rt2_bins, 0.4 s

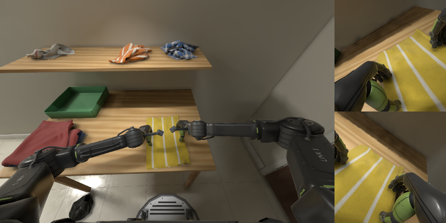R 472 -72 29, -2 16 -99, 99 12 0, 60, tips 15 9 124, 21 85 125, 4 84 125, -13 85 122, -27 87 110. L 446 98 22, 2 -16 -99, -99 -12 0, 61, tips 15 -9 125, 21 -84 126, 4 -85 125, -13 -85 121, -28 -87 109. Base. Head 0 46. Camera 103 0 604, 70 0 -72, 0 -100 0

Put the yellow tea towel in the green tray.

0 128 128 125 128 128 128 94 128 128 128 128 128 128 128 128 128 128 128 128 128 128 128 128 128 125 128 128 128 93 128 128 128 128 128 128 128 128 128 128 128 128 128 128 128 128 128 128 128 128
